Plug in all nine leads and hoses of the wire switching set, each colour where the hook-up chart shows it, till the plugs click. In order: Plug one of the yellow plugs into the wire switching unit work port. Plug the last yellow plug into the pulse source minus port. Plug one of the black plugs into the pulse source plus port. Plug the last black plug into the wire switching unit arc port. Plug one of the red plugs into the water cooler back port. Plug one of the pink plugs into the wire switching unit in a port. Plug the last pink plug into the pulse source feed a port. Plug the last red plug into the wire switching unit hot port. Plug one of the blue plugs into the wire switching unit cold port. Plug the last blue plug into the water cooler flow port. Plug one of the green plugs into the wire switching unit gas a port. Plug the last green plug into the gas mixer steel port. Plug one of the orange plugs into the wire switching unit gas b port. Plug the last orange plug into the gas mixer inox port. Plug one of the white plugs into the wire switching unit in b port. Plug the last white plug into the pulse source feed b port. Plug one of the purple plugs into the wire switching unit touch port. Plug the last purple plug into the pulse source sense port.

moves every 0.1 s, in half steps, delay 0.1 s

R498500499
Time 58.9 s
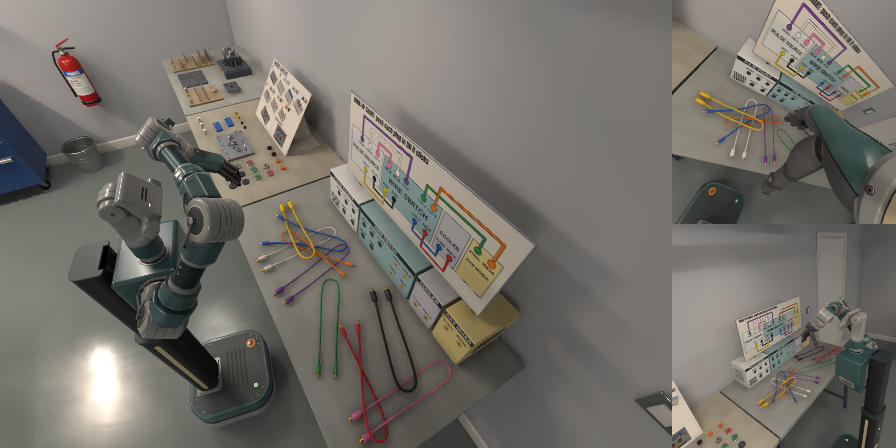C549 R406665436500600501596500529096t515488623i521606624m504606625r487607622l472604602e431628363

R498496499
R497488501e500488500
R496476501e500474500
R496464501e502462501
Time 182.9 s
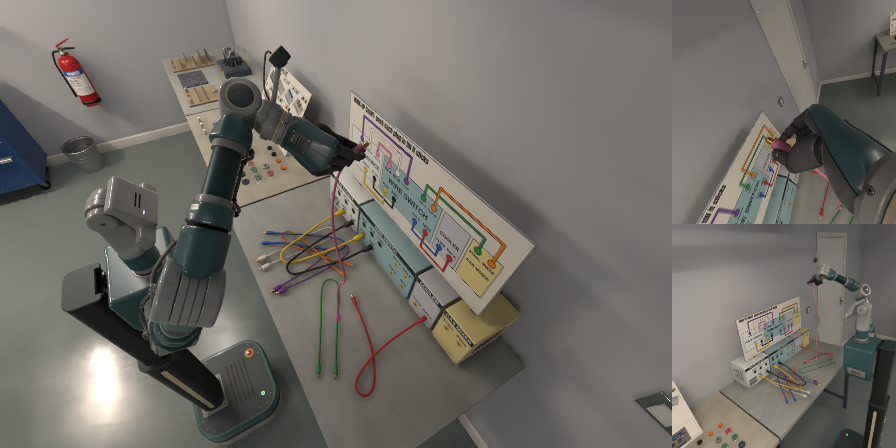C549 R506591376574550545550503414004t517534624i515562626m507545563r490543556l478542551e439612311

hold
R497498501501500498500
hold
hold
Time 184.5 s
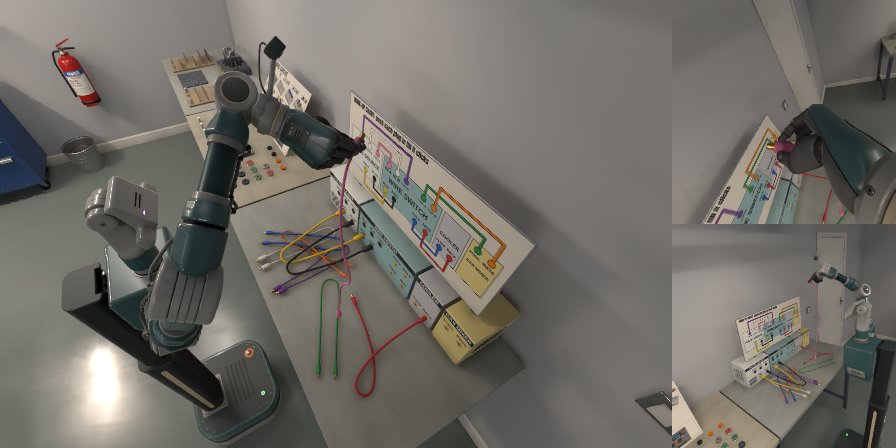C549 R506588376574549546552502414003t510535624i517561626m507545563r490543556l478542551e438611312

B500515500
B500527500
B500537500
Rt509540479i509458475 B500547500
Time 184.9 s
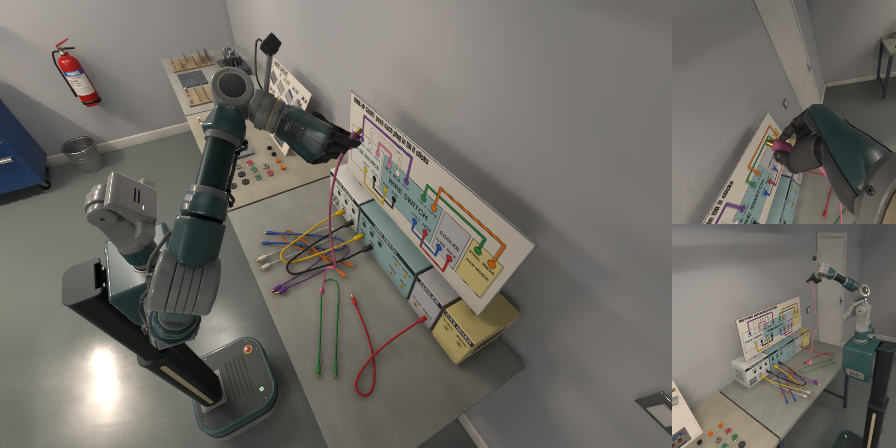C549 R503588382574549546552502414004t514534624i516561626m507545563r490543556l478542551e435611317

Rt508537481i508460478 B500554500
Rt505530487i506467484m500500499 B500559500
Rt502522492i505474490m500501499r500501499l500501499 B500562501
Rt501526490i505471488 B500565501
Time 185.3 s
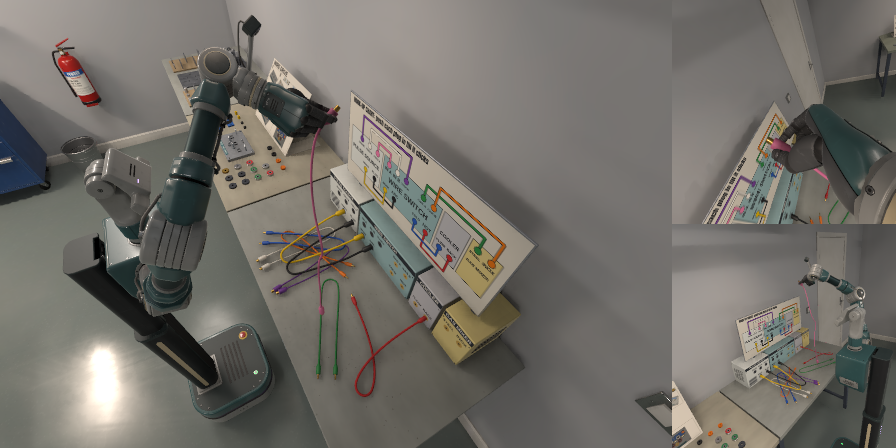C549 R492588404574549545552501414005t518533625i515561626m507545562r490543555l478542551e425611337

Rt501530487i506468485 B500565500
Rt502535484i507465481m500500501r500500501l501499501 B500563500
Rt503538481i507461478 B500559500
Rt504541479i508458475 B499554500
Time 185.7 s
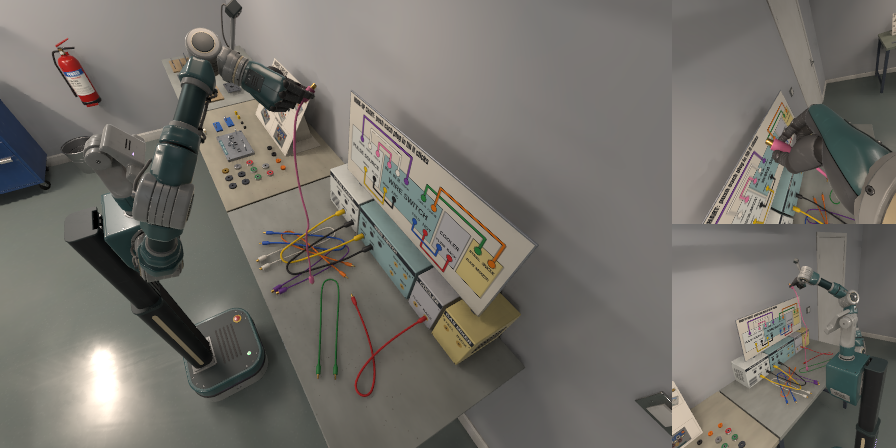C549 R478588428574549546552501414005t516533625i516561626m507546562r490544555l478542550e412611360

B499546500
B500537500
B500527500
B500517500
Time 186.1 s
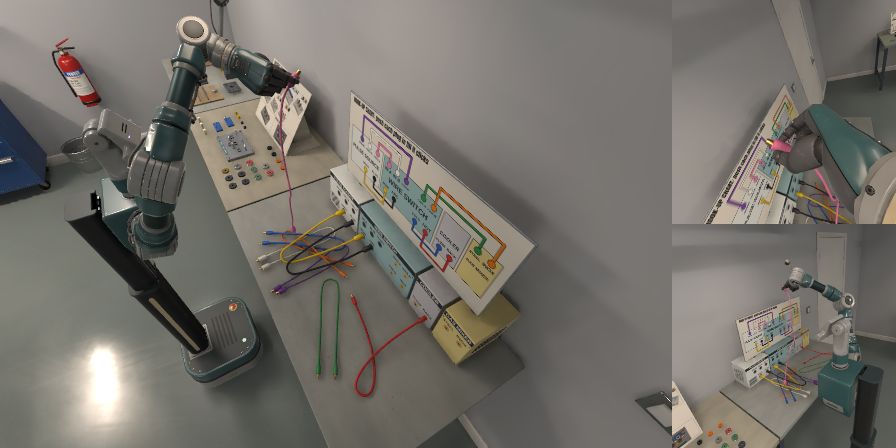C549 R469588445574549545552501414005t515533625i516561626m507546562r490544556l478542551e402611378

hold
hold
hold
hold
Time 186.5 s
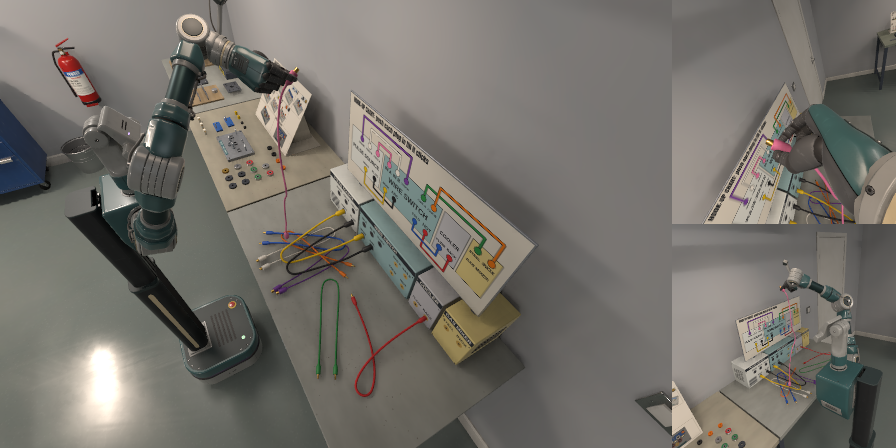C549 R469588446574549546552502414005t515533625i516561626m507546562r490544556l478542551e400611382

Rt504540479i509458474
hold
hold
hold
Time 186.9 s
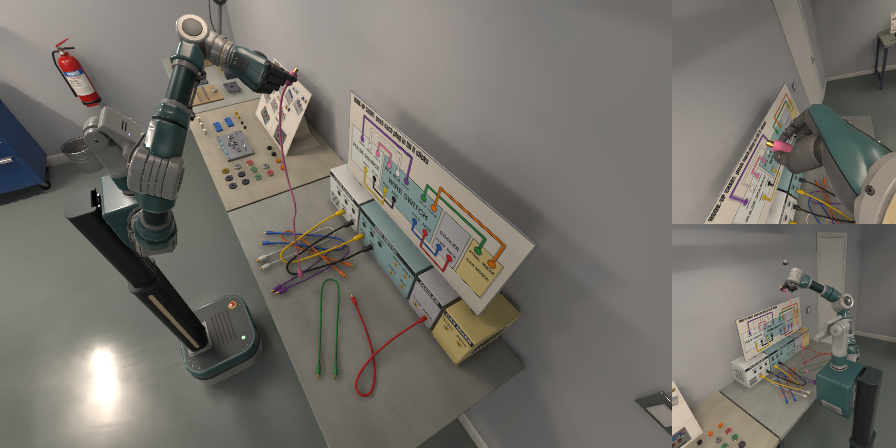C549 R468588447574549546552501414005t512533624i516561626m507546562r490544556l478542551e400611382

hold
hold
hold
hold
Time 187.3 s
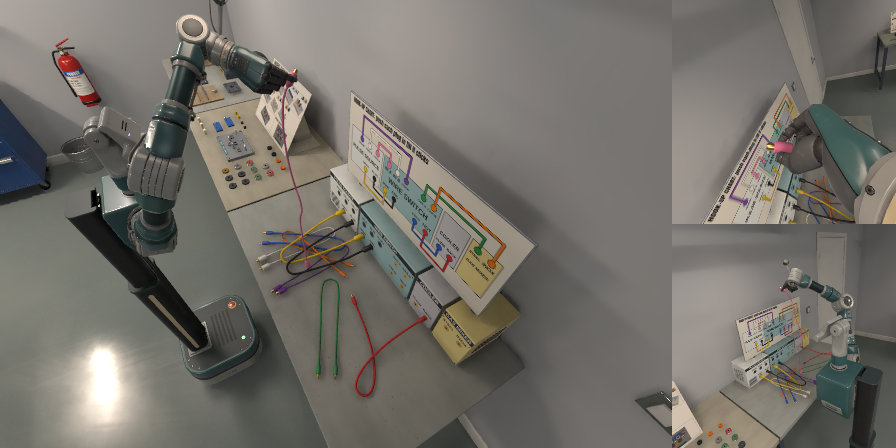C549 R469588446574549546552502414004t508534624i516560626m507546562r490544556l478542551e400611382

hold
R496500533500502500500t513540480
R496500567500504500500
R495502599498506499500
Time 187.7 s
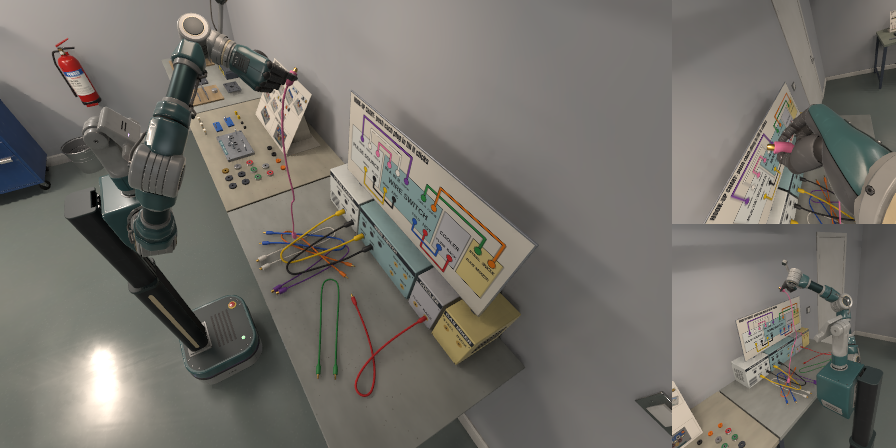C549 R469588450574549545551502414004t508534624i516560626m507546562r490544556l478542551e400611384

R496504609498506499500
R497508612500506500500
R497514610501508503500
R496526607
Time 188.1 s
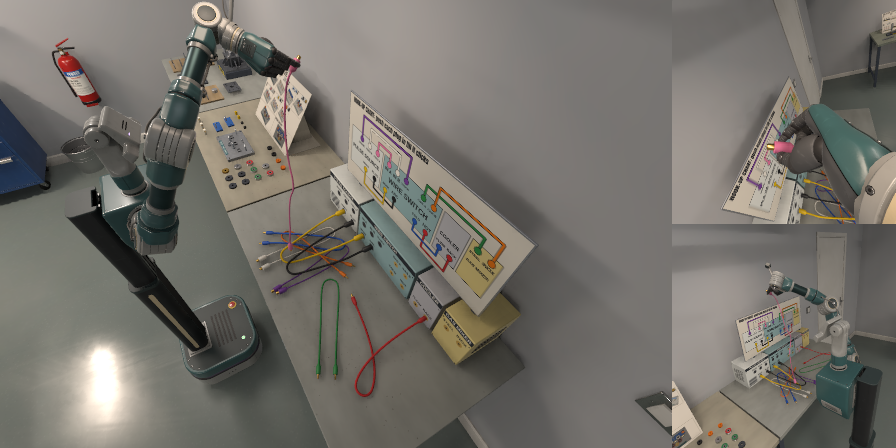C549 R469590473576550541547502412004t508533624i516560626m507546562r490544556l478542551e399610407

R493542604499506502500t513540479i508459475e501538611
R490568577498504506500e519538569
R490592550499502508500e533526521
R490602515499502508500
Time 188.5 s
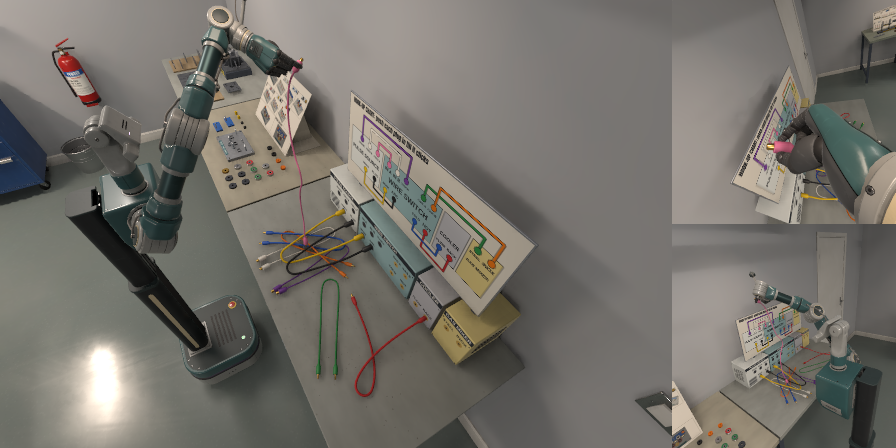C549 R468602493575554538543503410004t509534624i517560626m507546562r490544556l478542551e400617429

R488606493500500511500
R484608479500498513500t514540479i508459475
R484606475498498512500e531502445
R486606469498500512500e525502450
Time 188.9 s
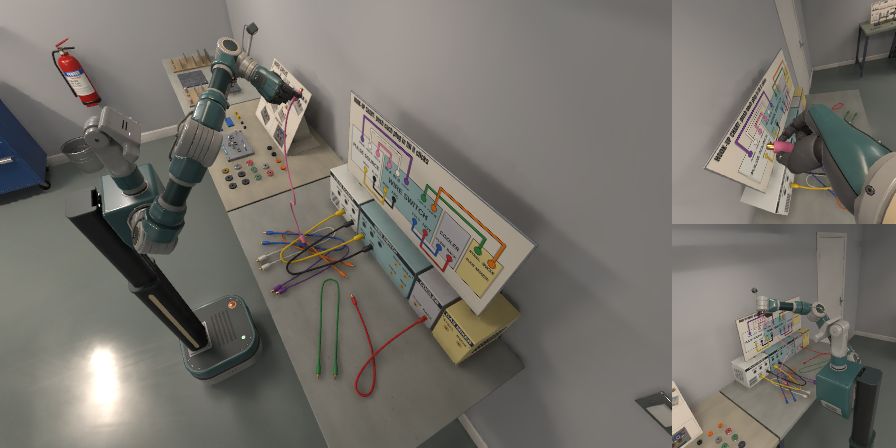C549 R466625491572559538543506410004t510534624i516560626m507546562r490544556l478542551e409619420

R485606467498500512500e531510452
R488604464497498514500e528510453
R493604461497498514500e510500455
R495602456498498512500e512504456
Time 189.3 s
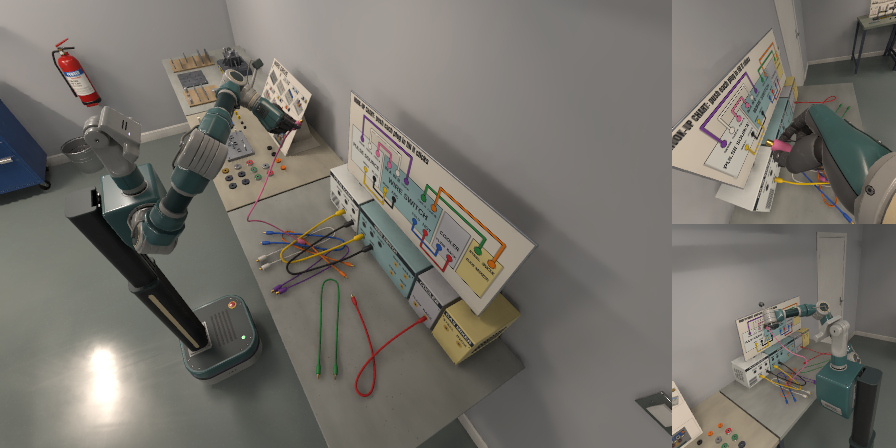C549 R464648484566565538543508410005t516533625i516560626m507546562r490544556l478542551e414620409

R496600454498498512500e527518457
R502600454497498514500t504541478e537528458
R510600455497498514500e539532459
R517600455498498512500e538536461
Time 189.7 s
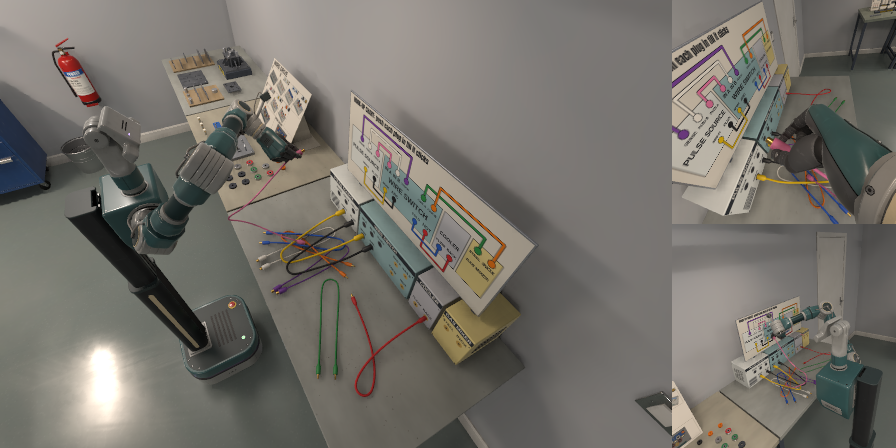C549 R464670474560571538544511411005t518533625i515560626m507546562r490544556l478542551e419623400

R521598456498498512500t502541479e545548459
R528598459498496512500t501538481i508461477
R537598463498496512500t499530487i506467484m500500499r500500499l500500499
R545594466498498510500t499523492i505474489l500501499
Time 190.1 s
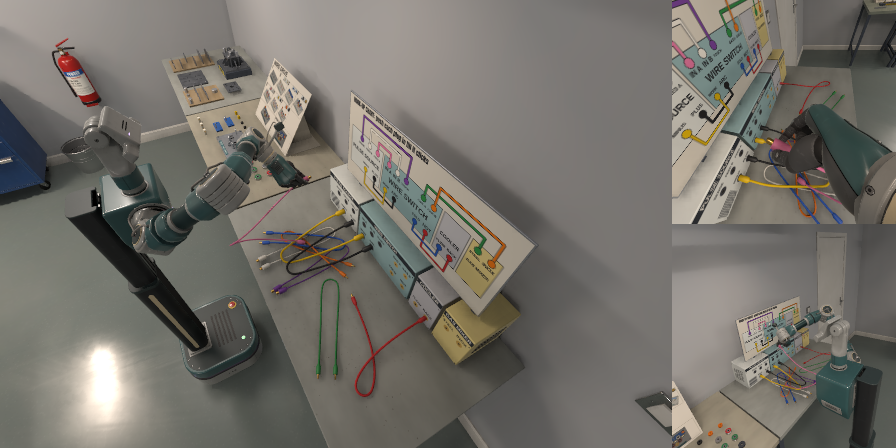C549 R470691464552576538545513412005t517533625i516561626m507546562r490544556l478542551e428632392

R550592469498498510500t499520493i504477491
R555592473498496510500t503525490i505473488
R560590477499496508500t505530488i503470486m500500501l500499501
R560588482500498506500t510532486i500468483e535574487
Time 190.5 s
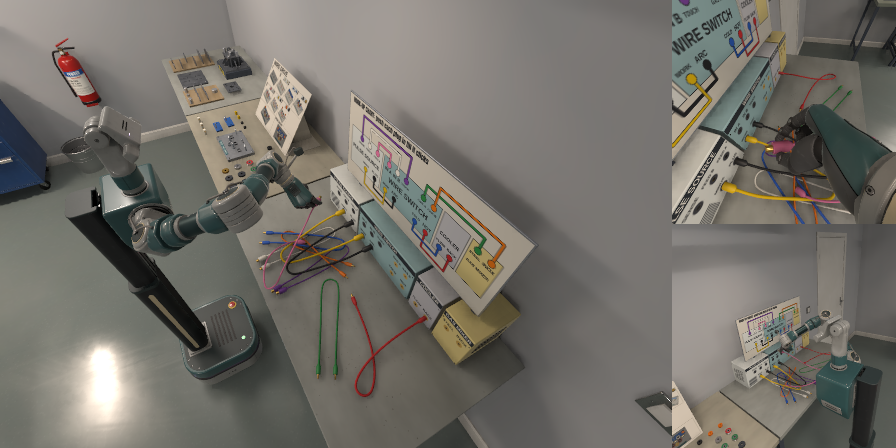C549 R481712458545580539546516413004t508533624i520559626m507546562r490543555l478543550e435643387

R561590484498498506500t513536483i506464480e535582492
R562590487499498504500t514540481i508461477
R564588494501498503500t514542479i509460475r499500501
R565586503i508460475e522568521
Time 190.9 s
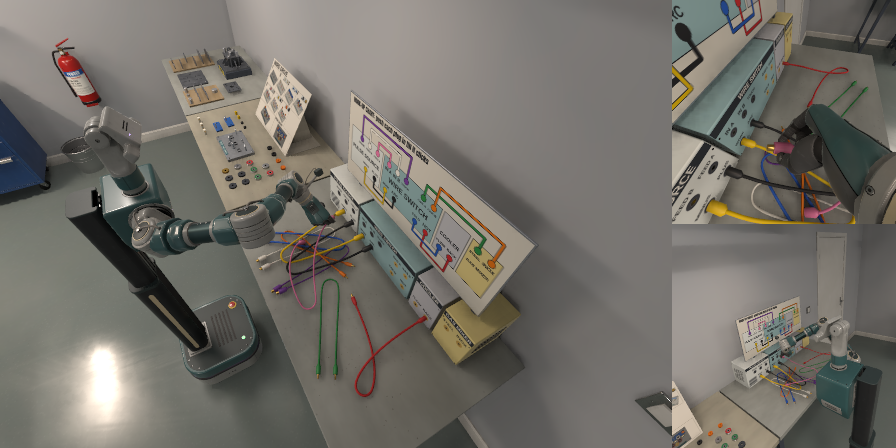C549 R495732455541582538547517413005t508533624i516559626m507546562r490543555l478542551e441658385

R568582513e521576529
R573572523
R572558531
R560534533
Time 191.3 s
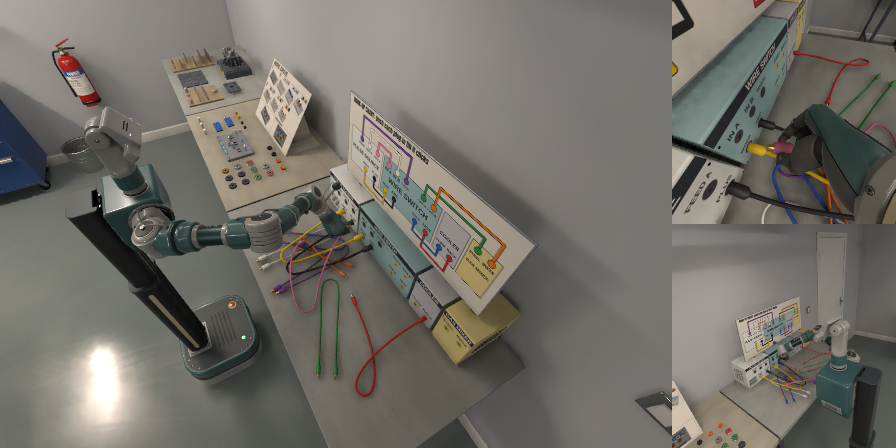C549 R511749457541583539547518413004t508533624i517559626m507546563r489543556l478542551e445672392

R543514529
R522500517t515542478
R506498507t515539481i507463478
Rt514532486i505469484m500500499r500500499l501501499
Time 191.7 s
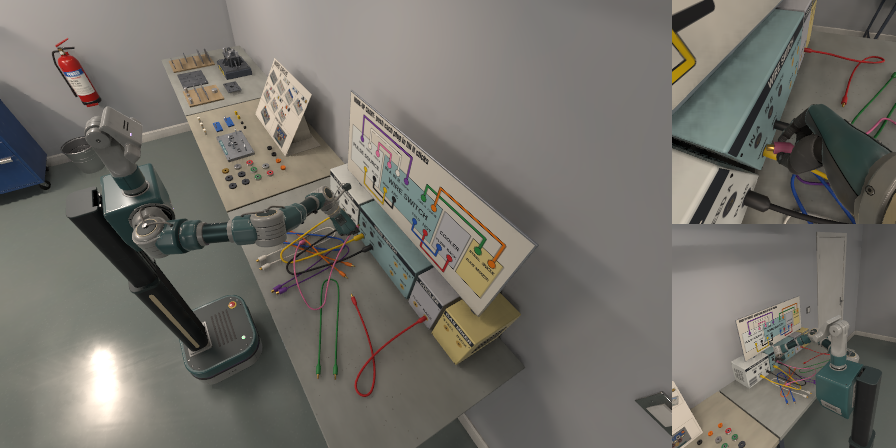C549 R519753462541583539547517413004t509533624i517559626m507546563r489543556l478542551e446678400

Rt513524492i504476490r500501498l500501499
Rt510522493i503479492r500500499
Rt506523492i504480492
Rt501523492m499500501l501499501
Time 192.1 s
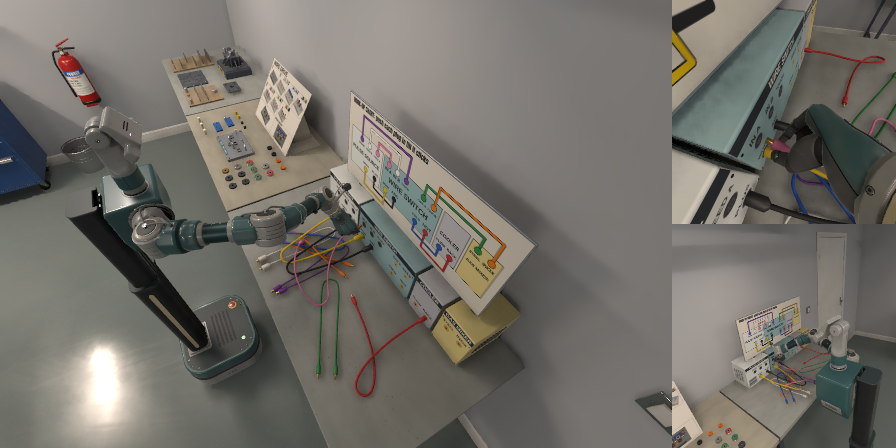C549 R519753462541582539547518413006t519531625i516560626m507546562r490544555l477543550e446678401

R497498501
Rt499522493i502478491
hold
hold
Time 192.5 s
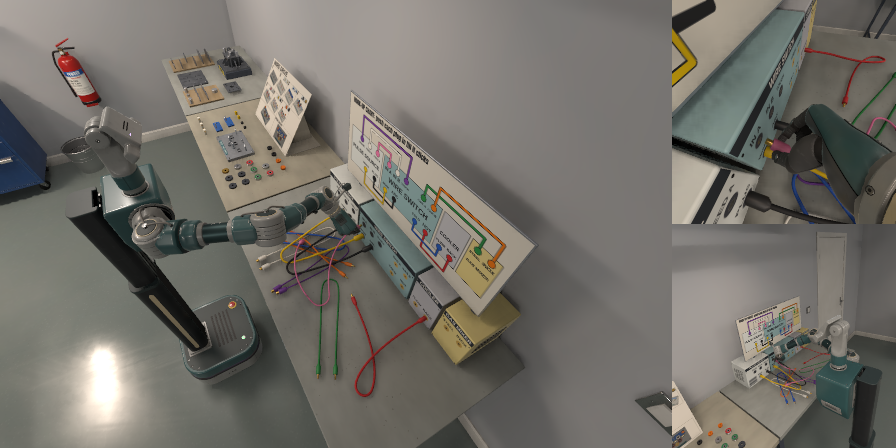C549 R519753462541582539547518413006t516532625i516560626m506546563r490543555l478542551e446679401

hold
hold
R499496502495494509500
R503494503491488518500
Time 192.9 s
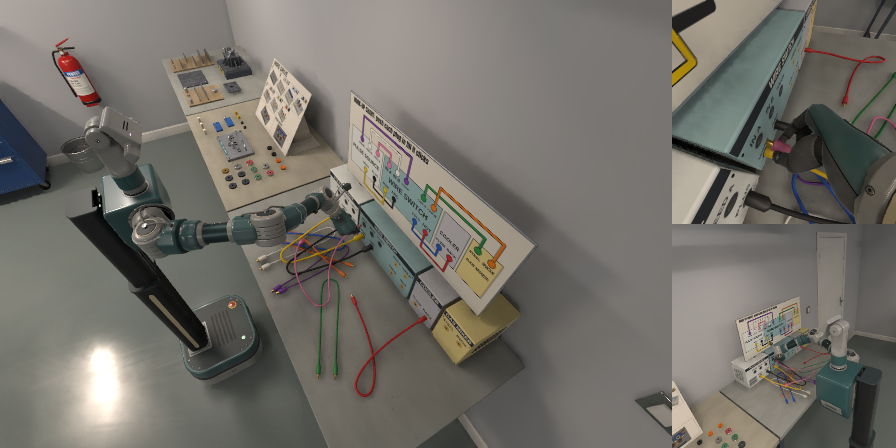C549 R519753462540583539547518413006t515531625i516560626m506546562r490543555l478542551e446679401

R507492505487484523500
R506494502486484525500
R505494504487484523500
R503494503489488517500
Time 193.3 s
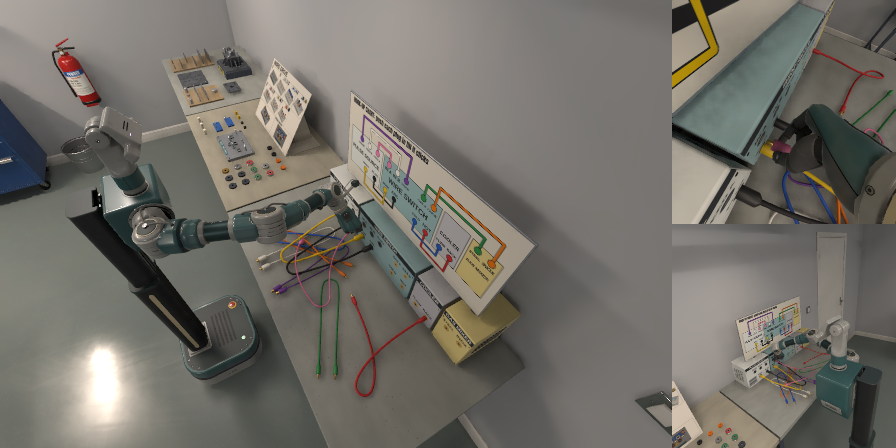C549 R520752462521591534553519417006t515531625i516560626m506546562r490543555l478542551e446679404

R499496502494492511500t501522492
R497496501
hold
hold
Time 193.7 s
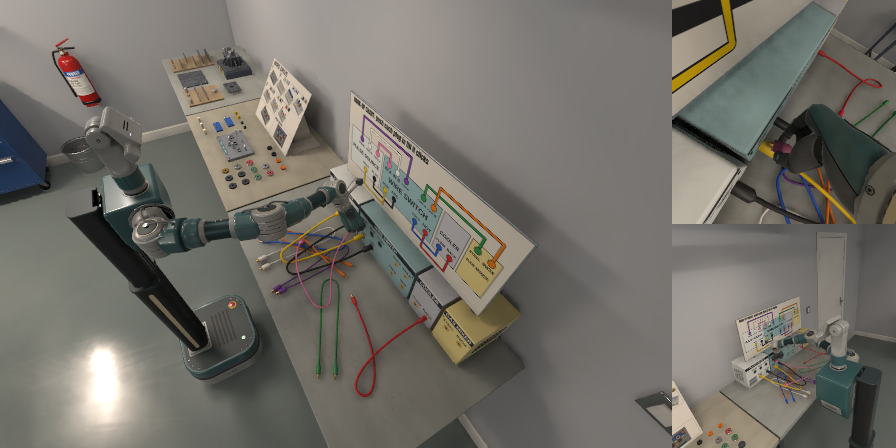C549 R521752463513594532556519420006t513532625i516560626m506546563r490543555l478542551e446680407

hold
hold
hold
hold
R498498499
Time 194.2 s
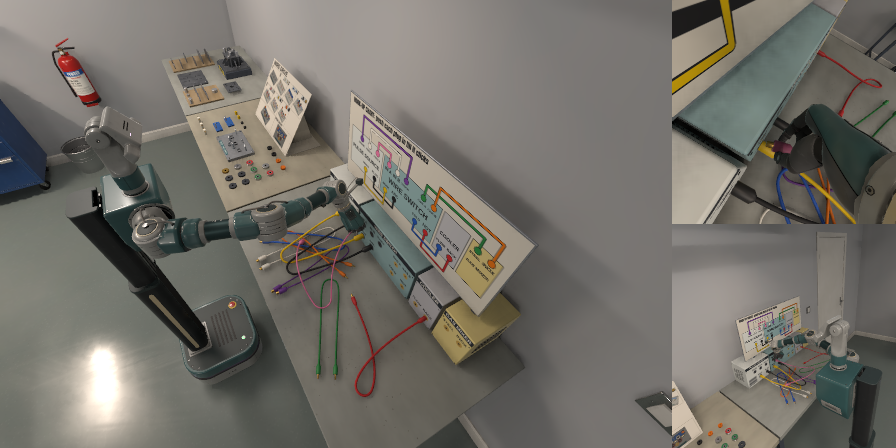C549 R521752463514594532556519420006t512532625i516560626m506546563r490543555l478542551e446680407

hold
hold
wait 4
R500498500
R505500498
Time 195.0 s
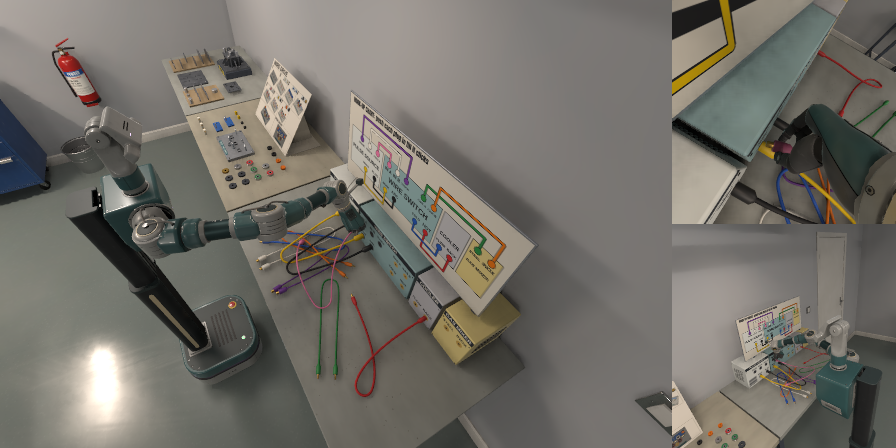C549 R521752462514594532556519420006t512532625i516560626m506546563r490543555l478542551e446680407

R507500498
R508500501
R507498505498502499500
R505498508498506499500
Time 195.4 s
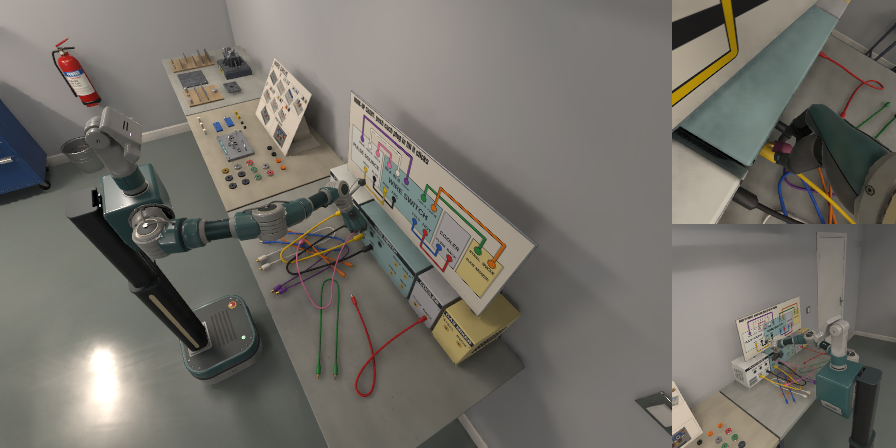C549 R524752462514594532556519419006t512532625i516560626m506546563r490543555l478542551e446681409

R500498511499516502500
R498496512499528502500i504476490
R494496515499532502500t506527490i505471487
R495498513500522500500t508531488i506468484
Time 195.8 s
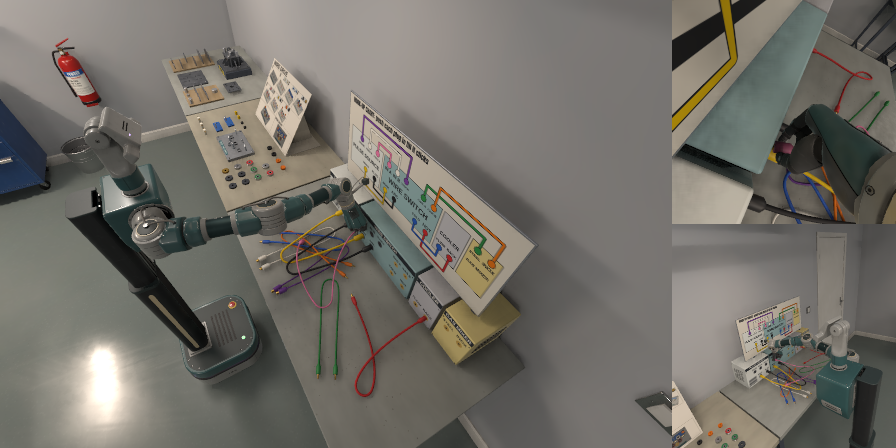C549 R525752463517594528544519412005t510533624i516560626m506546563r490543555l478542551e444684416

R497498509500508500500t509534485i507464481
Rt510537482i508461477
Rt511540479i509458474
hold
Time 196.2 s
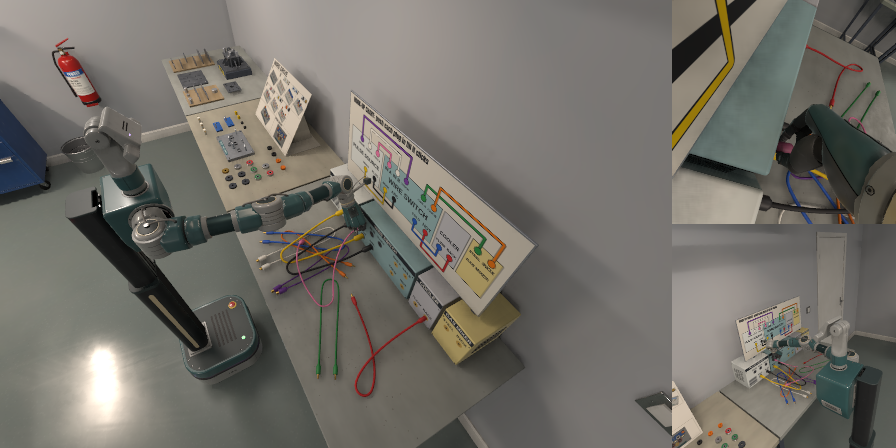C549 R525752464518595527537519409004t510533624i516560626m506546563r490543555l478542551e443686422

R493496502501492498500
R488498493501482498500t511538480
R484498486501474498500
R482498480503472497500
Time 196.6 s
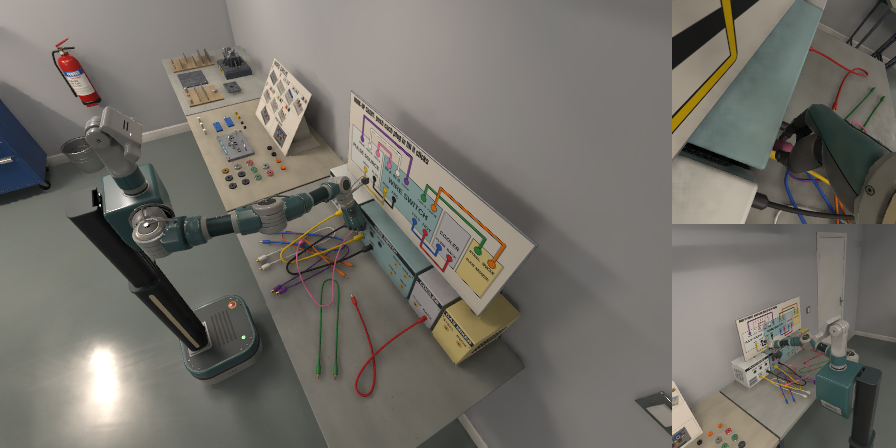C549 R523752464516594528545519413004t512535624i516562626m506546563r490543555l478542551e444684417

R485496484503478499500t507532486i507462480
R490496492500488500500t506524491i505469486m500500499r500501499l500501499
R497498501t505517495i504475490
R502500505t505519494
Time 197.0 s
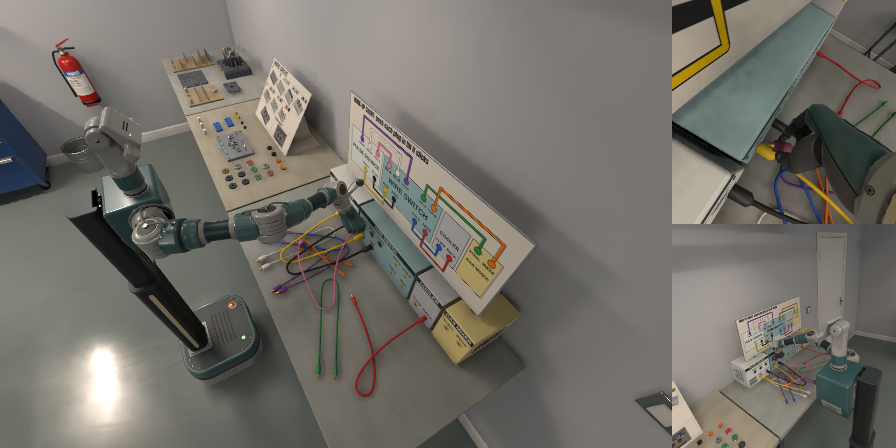C549 R521752461513594531556519420005t512533624i517561626m506546562r490544555l478542550e446680407

R503500503r500500501l501500501
R501498503t505522493i504478491m500500501
hold
hold
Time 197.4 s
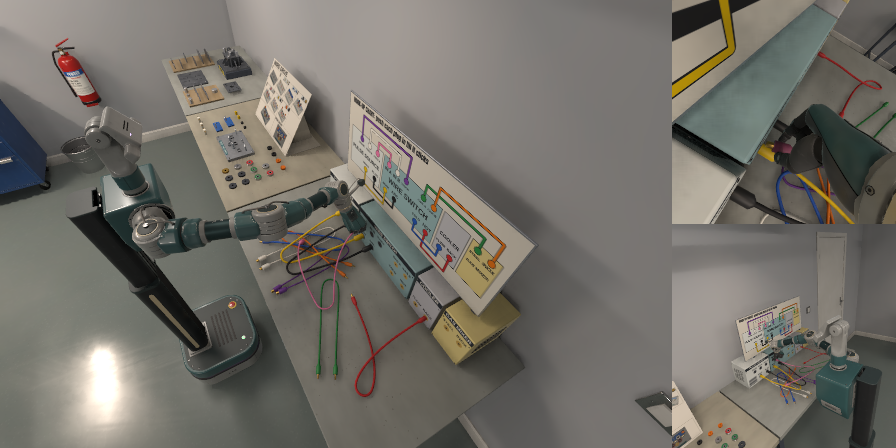C549 R523752462513594531556519419006t512531625i516560626m506546562r490544556l478542551e446681408

hold
hold
hold
R493498502500510500500
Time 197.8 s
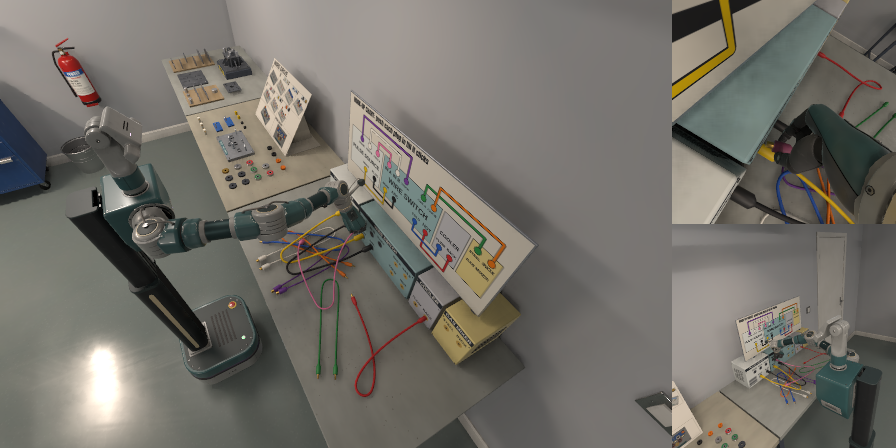C549 R523752462513594531556519419006t512531625i516560626m506546562r490544556l478542551e446681408

R492498504499520502500
R492498505499524504500
R492498505499522502500
R492498504497514501500
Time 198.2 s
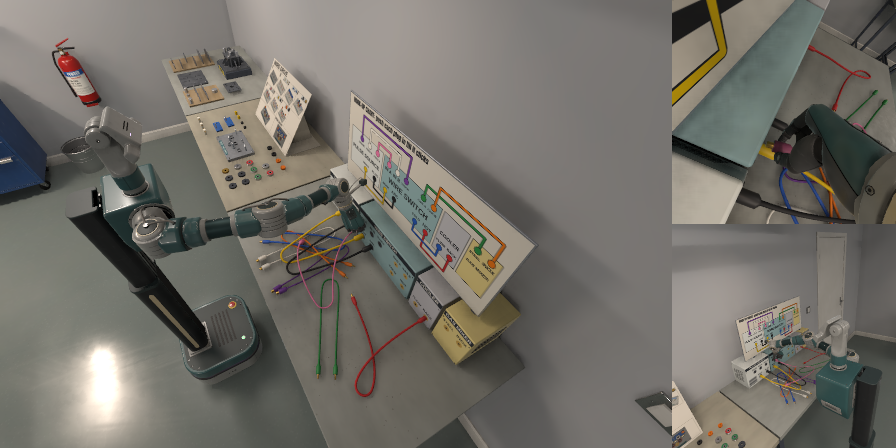C549 R522752462516594529545519413006t512531625i516560626m506546562r490544556l478542551e445682412

R496498500
hold
hold
hold
